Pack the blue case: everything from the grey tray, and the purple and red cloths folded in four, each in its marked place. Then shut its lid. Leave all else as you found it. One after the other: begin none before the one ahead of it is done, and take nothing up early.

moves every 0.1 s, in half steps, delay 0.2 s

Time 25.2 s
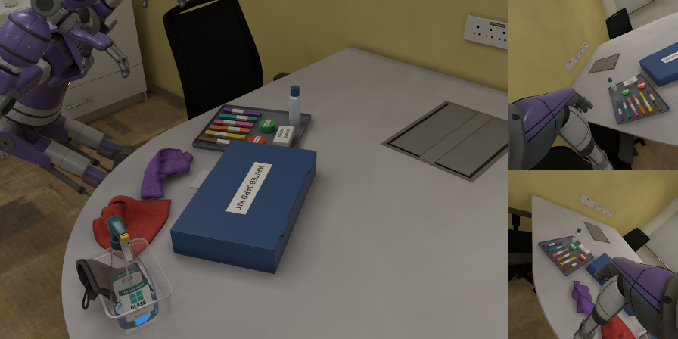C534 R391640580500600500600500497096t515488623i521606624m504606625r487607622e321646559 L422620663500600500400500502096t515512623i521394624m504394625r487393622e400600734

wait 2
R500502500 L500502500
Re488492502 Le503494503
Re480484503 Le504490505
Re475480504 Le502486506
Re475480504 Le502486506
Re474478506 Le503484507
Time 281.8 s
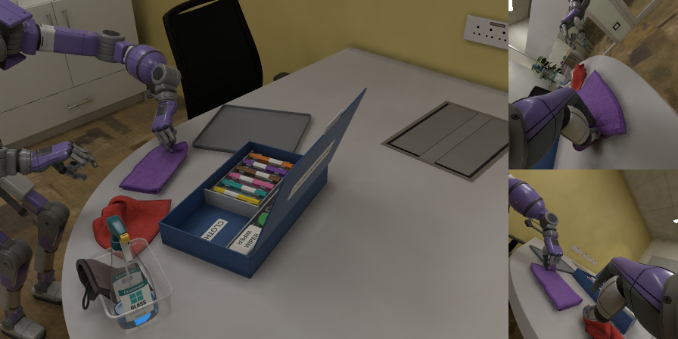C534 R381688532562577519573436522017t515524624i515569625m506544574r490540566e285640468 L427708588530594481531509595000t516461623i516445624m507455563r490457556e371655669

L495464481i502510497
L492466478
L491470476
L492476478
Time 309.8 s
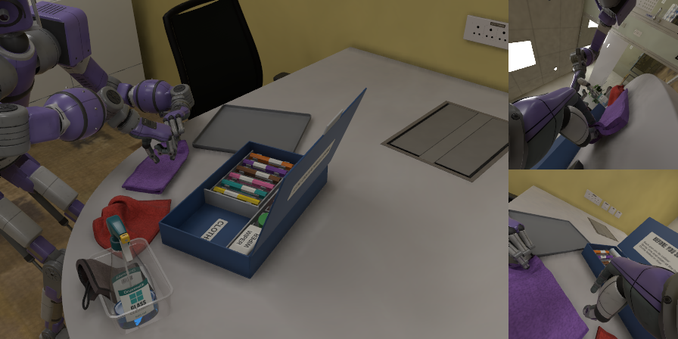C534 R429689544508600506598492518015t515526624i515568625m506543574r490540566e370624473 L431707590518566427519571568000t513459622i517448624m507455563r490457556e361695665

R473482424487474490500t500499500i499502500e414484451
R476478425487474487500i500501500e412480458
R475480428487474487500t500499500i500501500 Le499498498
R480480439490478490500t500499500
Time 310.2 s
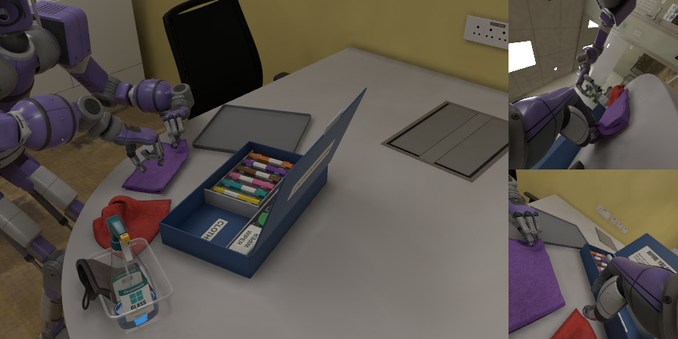C534 R424684528516599498591486538017t515525624i515569626m506543574r490540566e353620462 L431707590518565427519571568000t513459622i517448624m507455563r490457556e361694665

R487486454492484493500
R494498477496492498500
R498498491
hold
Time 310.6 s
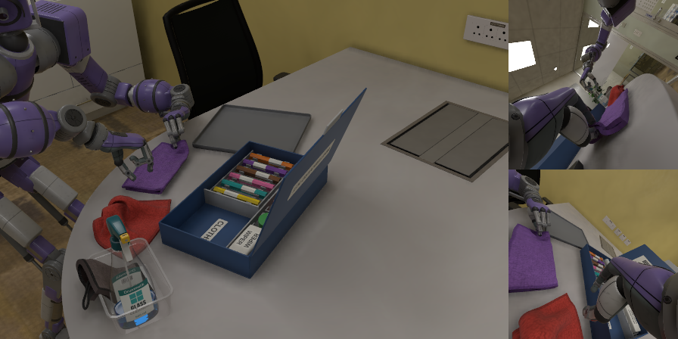C534 R421681516524597495584482552018t515524624i515569626m506543574r490540566e338617456 L431707590518566427519571568000t513459622i517448624m507455563r490457556e361694665

hold
hold
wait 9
R497496487500498497500 L502494499503500497500
R495492471502496496500 L500484497507500497500
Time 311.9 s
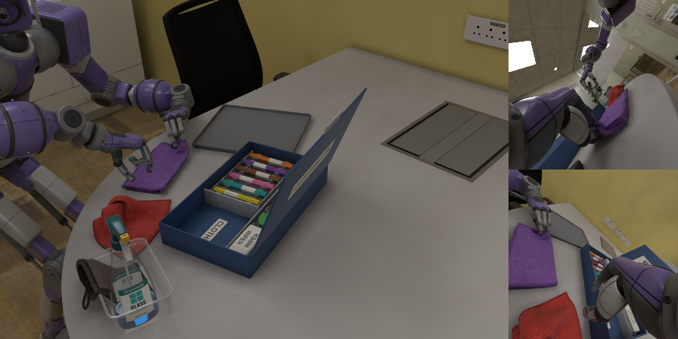C534 R420681516523597494584483552018t515524624i515569626m506543574r490540566e337617456 L431707590518566427519571568000t513459622i517448624m507455563r490457556e361694665

R491488453503494495500e449518487 L501474494515500496500
R488488443503492495500e436530484 L501468492521500494500
R486486437503492495500e434530488 L499462486527500492500
R487486436505492493500 L495454481531500491500
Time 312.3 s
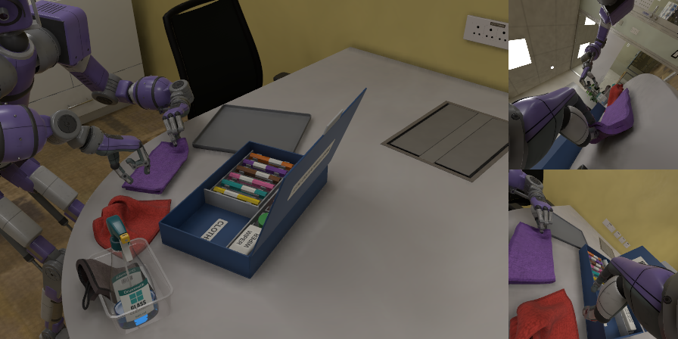C534 R420679511526596496582480554018t515524624i515569626m506543574r490540566e331618454 L431704590519569430520567572000t513459622i517448624m507455563r490457556e362692667

R490488449503494495500 L492452473532500492500
R491490463502496496500 L491452466532500492500
R495494481 L490458462531500491500
L489462458531500491500
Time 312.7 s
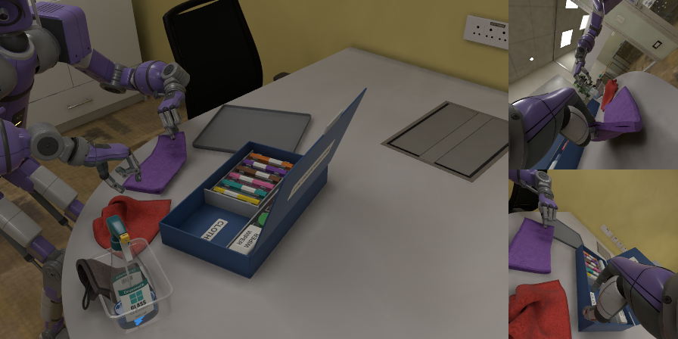C534 R417676499530595501578475557018t515524624i515569626m506543574r490540566e319623452 L430696586524581447524548584000t513459622i517448624m507455563r490457556e370685673

L488470456529500492500
L489476458527500492500
L491486466521500494500
R500500500 L493490475516500495500
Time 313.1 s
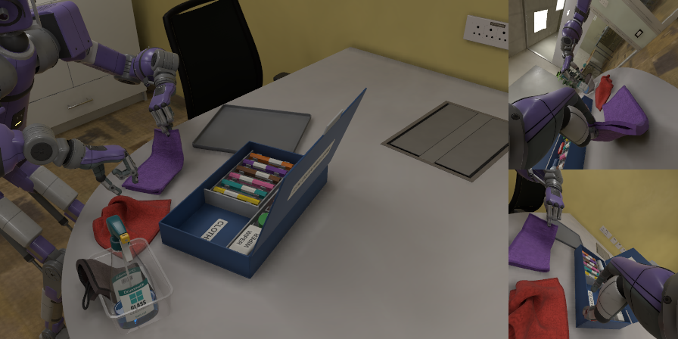C534 R417676496531595501577474558018t515524624i515569626m506543574r490540566e317624452 L428688578529590466526526593000t513459622i517448624m507455563r490457556e384678672

L496496488
hold
L500500500
hold
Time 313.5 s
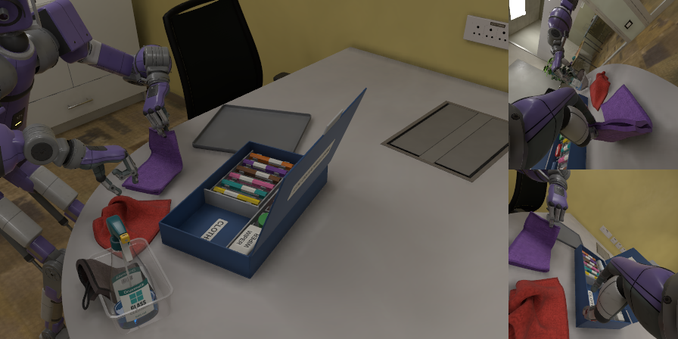C534 R417676496531595501577474558018t515524624i515569626m506543574r490540566e317624452 L427686573533592477527514595000t512459622i517448624m507455563r490457556e392677666

hold
hold
hold
L498500494506496501500t507471485i506528483
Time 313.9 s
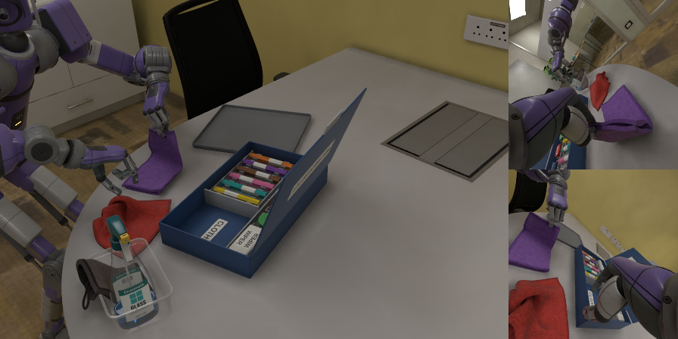C534 R417676496531595501577474558018t515524624i515569626m506543574r490540566e317624452 L427686573532592477527514595000t512459622i517448624m507455563r490457556e392677666

L496498485511492504500t506474488i505525486
L495498471518488503500t506476490i505523488
L492500461522486502500t506478490i504522489
L488502450526484500500t506479491i504522490
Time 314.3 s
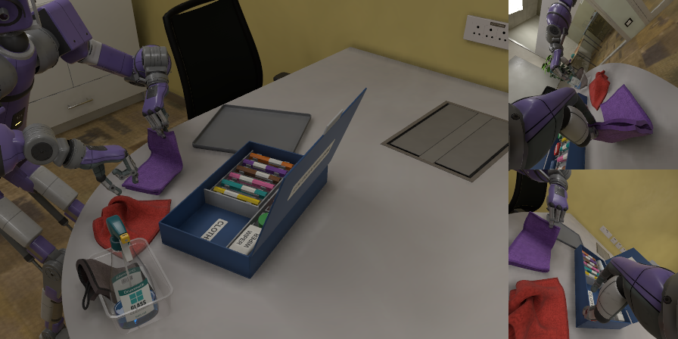C534 R417676496531595501577474558018t515524624i515569626m506543574r490540566e317624452 L426686572532593481525511596000t512459622i517448624m507455563r490457556e394677663

L487506446529484497500t506480491i504521490
L486510444529484497500
L485516443529484497500t505480492
L486524444527484496500i503520490
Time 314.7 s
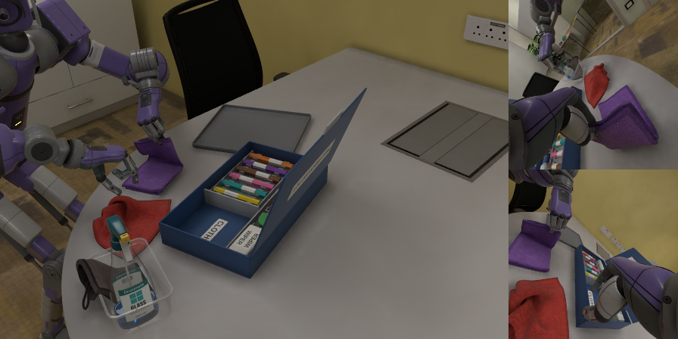C534 R417676496531595501577474558018t515524624i515569626m506543574r490540566e317624452 L425687563532595502514493599000t512459623i517447625m507455563r490457556e404677648

L486528444529484495500
L486532447526486494500e516484418
L487536452523488494500e515478432
L490538462521490494500e506486444
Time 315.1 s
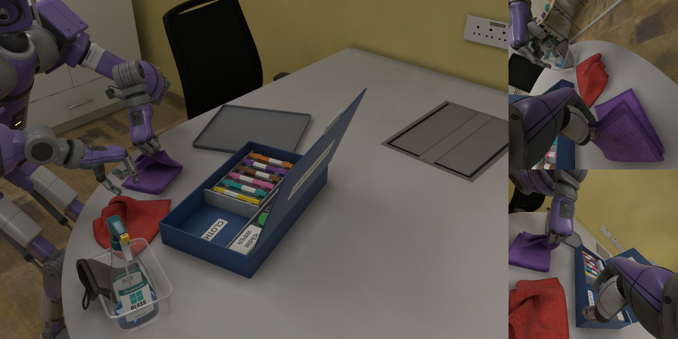C534 R417676496531595501577474558018t515524624i515569626m506543574r490540566e317624452 L422692553533591525502472596000t512459623i518447625m507455563r490457556e410676627

L491538466518492493500t505481492i502520491e499496447
L493534472516494495500e498496456
R500500500 L494528479513496494500e501492466
L496520485509498495500t505480492e504488479
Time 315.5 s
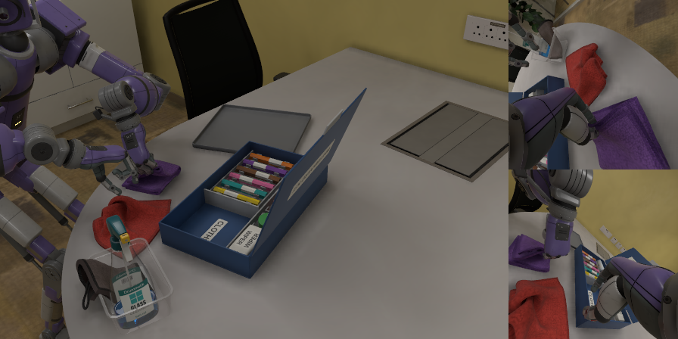C534 R417676496531595501577474558018t515524624i515569626m506543574r490540566e317624452 L420699544534584542493457590000t512459623i518447625m507455563r490457556e412673614

L498512491504498499500e506488488
L499506496i503520490e505492496
L500502500500500500500
hold
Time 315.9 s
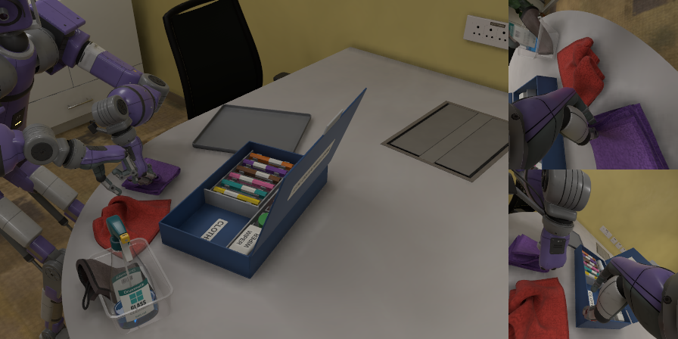C534 R417676496531595501577474558018t515524624i515569626m506543574r490540566e317624452 L419703541535580549489451587000t512459623i517447625m507455563r490457556e413671608

hold
hold
hold
L500498500t505486495i502514494m500500503r500501502e507488499
L499494498t504500499i499500498m500501506r500502506e512480498
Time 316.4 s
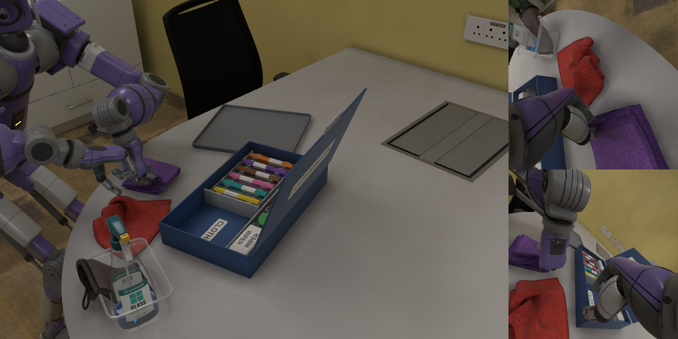C534 R417676496531595501577474558018t515524624i515569626m506543574r490540566e317624452 L419704541535580549489451587000t512459623i518447625m507455563r490457556e413671609

L496490495t503504501i498496500m500501510r500501507e511478494
L492488491t503511501i496489500m500501508r500501506e508480488
L490484485t503507501i497493501m499500506r500501505e507478484
L488480482t501510500i497490500e510470477
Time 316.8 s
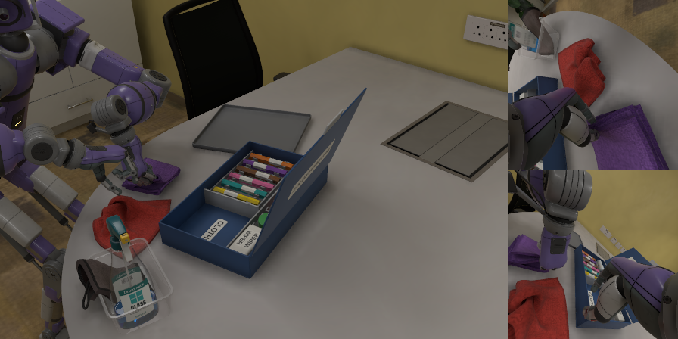C534 R417676496531595501577474558018t515524624i515569626m506543574r490540566e317624452 L418702541535580549489451587000t513463624i517443625m507457570r490459562e415668608

L487472480t500509500i499491500e513458474
L489466486498502501500t500507500i500493500e515456483
L492458496496504501500e517452496
L499454518487510503500i500499500e527450540
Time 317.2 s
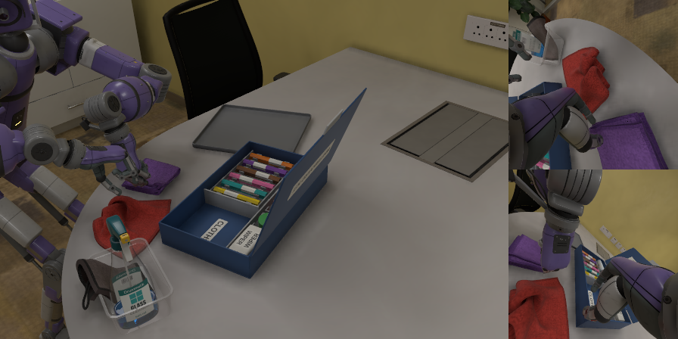C534 R417676496531595501577474558018t515524624i515569626m506543574r490540566e317624452 L416697537535579549489451587015t515474624i515432625m506456575r490460566e417661604

L507452541478516508500e528460583
L511456555473518511500
L515462560472518510500
L516466562471518508500
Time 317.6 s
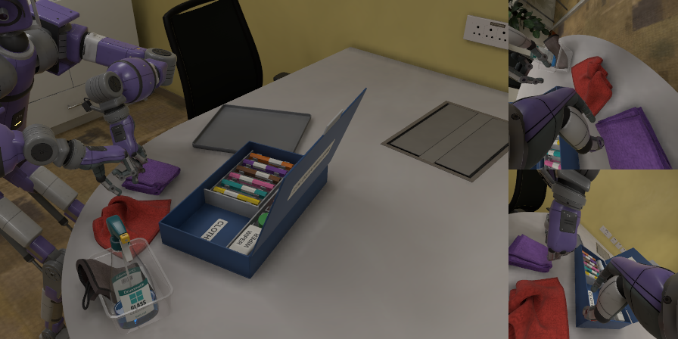C534 R417676496531595501577474558018t515524624i515569626m506543574r490540566e317624452 L416688541536586537498461592018t515477624i515430625m506456575r490460566e422652612

L516468562471516508500e480516619
L519474569471508508500
L523480577468498508500
L523486577469488507500
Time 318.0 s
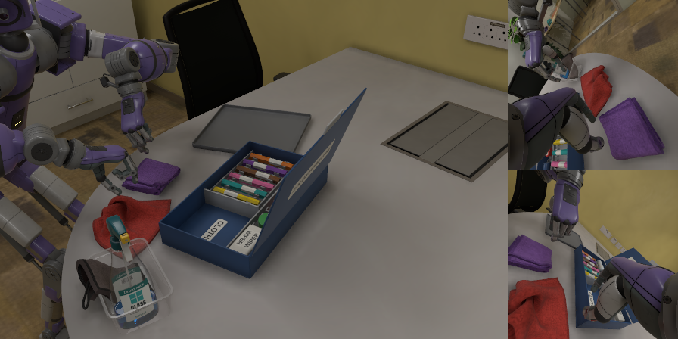C534 R417676496531595501577474558018t515524624i515569626m506543574r490540566e317624452 L419681553534593513512482598018t515477624i515430625m506456575r490460566e421653636

L520492573471482505500t500501500i500499500
L522496572474480506500
L522496572474480506500
L523496574474478506500
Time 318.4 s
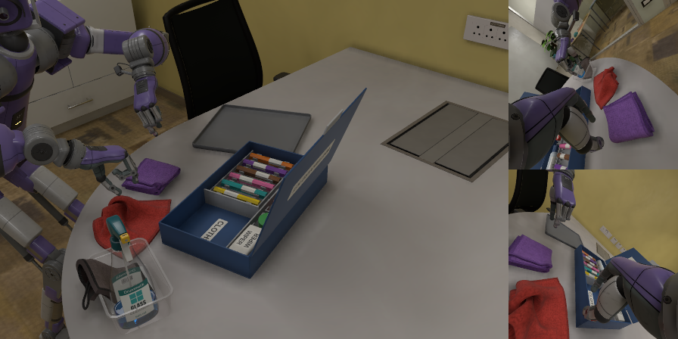C534 R417676496531595501577474558018t515524624i515569626m506543574r490540566e317624452 L423678568530595494503505600019t515477624i515430625m506456575r490460566e409654663

L521498571474478506500t500501500i500499500
L521498571471478505500
L521496571471480505500
L521496571473480504500
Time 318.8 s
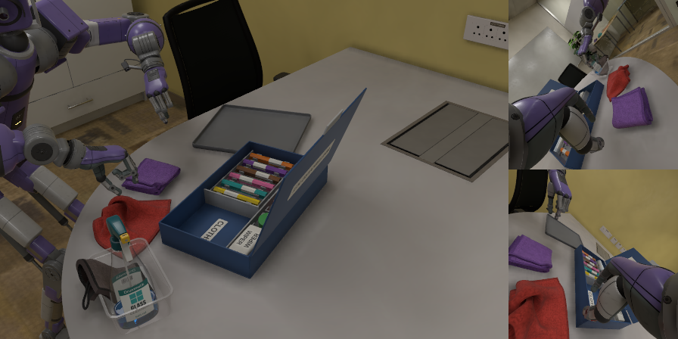C534 R417676496531595501577474558018t515524624i515569626m506543574r490540566e317624452 L428677583528594481487524596020t515478624i516429625m506456575r490460566e392645684

L519496569474480506500t500501500i499499500
L516496559477482503500e447438517
L518496552480484503500e454472513
L518496547483486504500e457502514
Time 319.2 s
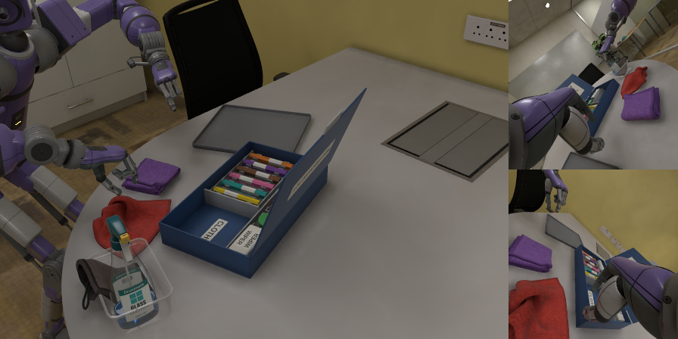C534 R417676496531595501577474558018t515524624i515569626m506543574r490540566e317624452 L431676597529590467473541587021t515478624i515428625m506456575r490460566e375626694

L514498543484488503500
L509498537486488501500
L506500523490492500500
L502502509496498501500
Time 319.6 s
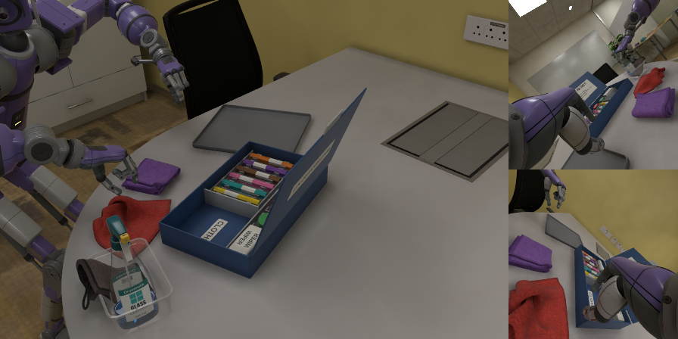C534 R417676496531595501577474558018t515524624i515569626m506543574r490540566e317624452 L435676606531586459463551578022t515479624i515428625m506456575r490460566e366624697

L500502500
hold
hold
R501502514498496501500
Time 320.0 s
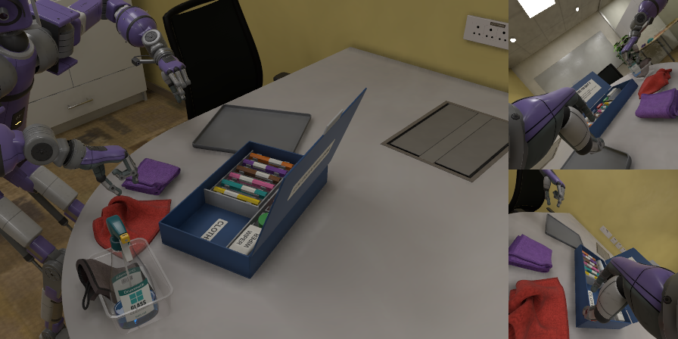C534 R417676496531595501577474558018t515524624i515569626m506543574r490540566e317624452 L435676608532584457462553575022t515479624i515428625m506456575r490460566e362627698

R502506532497492505500t500499500i500501500
R504512556493486508500
R504516576490482510500
R506518587490480513500t500499500i499501500
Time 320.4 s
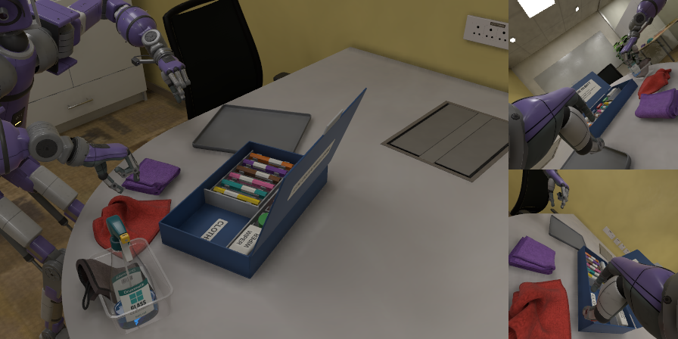C534 R417677500529596501576477561018t515524624i515570626m506543574r490540566e319623452 L435676608532584457462553575022t515479624i515428625m506456575r490460566e362627698

R506518587490482513500t500499500e586468521
R506516587490480513500i500501500
R506516587489480512500t500499500i500501500
R507518589489480512500t500499500i500501500
